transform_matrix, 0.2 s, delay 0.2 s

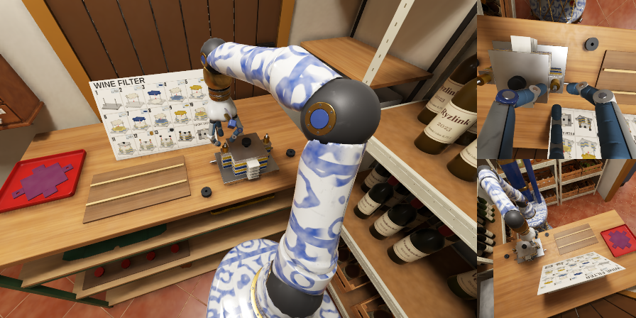R 492 45 166, -2 -1 -100, 40 92 -2, 37, tips 0 -26 147, 23 13 147, -23 14 146. Base. Camera 16 129 592, 65 -18 -74, -27 -96 0
matrix: -0.916 0.401 -0.024 0.492 0.401 0.916 -0.009 0.045 0.018 -0.017 -1.000 0.166; gripper: 0.037; thumb: 0.000 -0.026 0.147; index: 0.023 0.013 0.147; middle: -0.023 0.014 0.146
base: 0.000 0.000 0.000

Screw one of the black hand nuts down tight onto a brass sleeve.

matrix: -0.985 -0.170 -0.013 0.430 -0.170 0.985 -0.012 0.108 0.015 -0.010 -1.000 0.178; gripper: 0.054; thumb: 0.000 -0.035 0.147; index: 0.030 0.017 0.147; middle: -0.030 0.017 0.146
